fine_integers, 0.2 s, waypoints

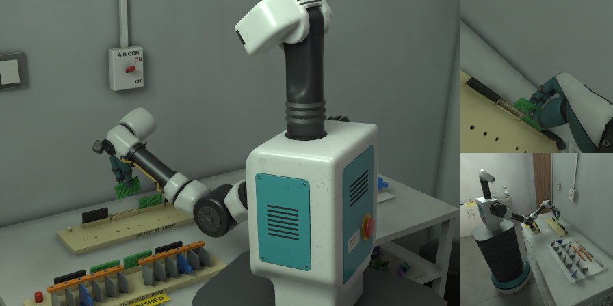R 665 -325 115, -4 -17 -98, 91 -41 3, 3, tips 14 36 124, 23 54 126, 5 54 125, -10 43 56, -22 42 51. Base. Camera -388 962 822, 47 -81 -35, -86 -51 2
66459,-32484,11528,25316,16360,-1915,292,1450,3613,12372,2304,5394,12578,533,5416,12473,-1013,4343,5559,-2207,4213,5070,0,0,0

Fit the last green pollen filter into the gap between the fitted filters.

66927,-31379,10863,25324,16356,-1887,0,1689,5338,11718,2159,4474,12193,515,4637,12094,-1043,4285,5562,-2169,4212,5065,-6,-13,2
